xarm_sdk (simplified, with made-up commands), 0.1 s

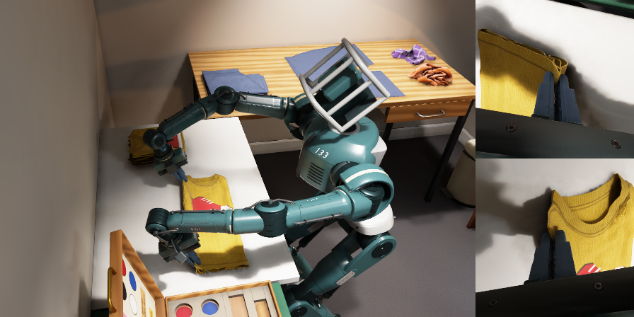R 529 -175 37, -42 3 -91, -90 5 42, 4. L 551 204 39, -45 4 -89, 89 -4 -45, 4. Base. Camera 670 1024 1100, -22 -75 -63, -97 25 4
right.set_servo_cartesian([529.2, -175.1, 36.5, 154.9, 0.6, -93.3])
right.set_gripper_position(29)
left.set_servo_cartesian([551.2, 203.9, 39.4, -153.0, -0.9, 86.7])
left.set_gripper_position(31)
base.move(0.0, 0.0, 0.0)

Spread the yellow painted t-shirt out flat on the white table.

right.set_servo_cartesian([536.2, -176.0, 31.5, 154.4, 0.2, -93.3])
right.set_gripper_position(0)
left.set_servo_cartesian([558.2, 202.8, 35.3, -152.6, -0.9, 86.6])
left.set_gripper_position(0)
base.move(-0.2, 0.0, 0.0)
